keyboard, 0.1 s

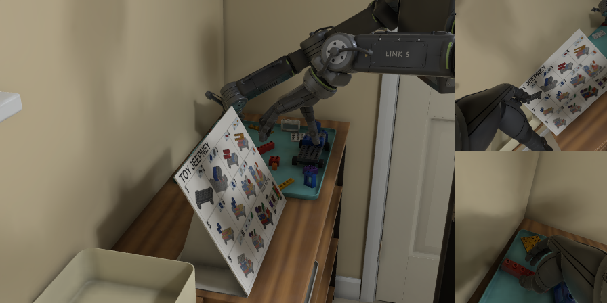R -24 751 1851, -37 91 17, 41 0 91, 25, tips 13 21 104, 20 58 105, 6 58 105, -8 33 55, -18 33 50. L 117 452 1064, 0 100 0, 95 0 -32, 81, tips 13 10 103, 18 -89 104, 3 -90 105, -11 -90 102, -24 -88 86. Base. Camera 1570, 0 41 91, 100 1 0

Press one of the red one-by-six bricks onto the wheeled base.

R> f5 w1 x1
